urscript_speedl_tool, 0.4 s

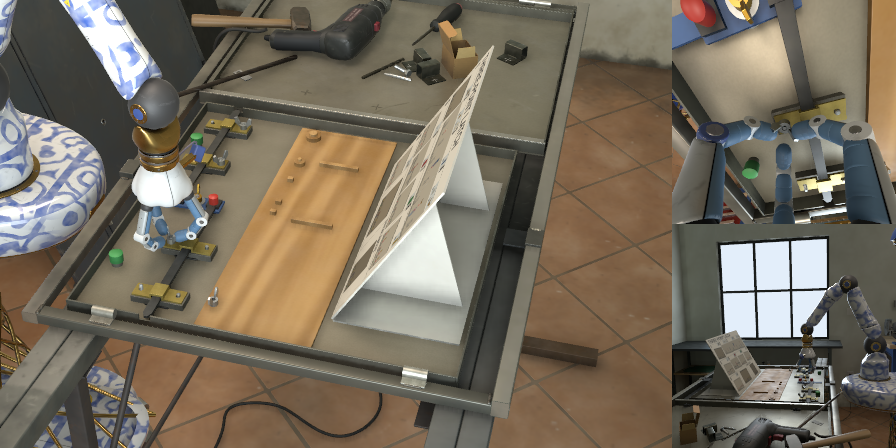R -254 1098 1395, 0 100 1, 47 1 -88, 19, tips 0 -17 133, 16 9 133, -15 8 133. Base. Camera 2024, 1 61 80, 100 -1 0

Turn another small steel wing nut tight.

speedl(in_tool([-0.013, -0.007, 0.000, 0.01, 0.00, -0.10]), a=5)
rq_move(229)
set_thumb([0.000, 0.000, 0.000])
set_index([-0.003, -0.002, -0.002])
set_middle([0.000, 0.000, 0.000])
set_base([0.001, 0.000, 0.001])
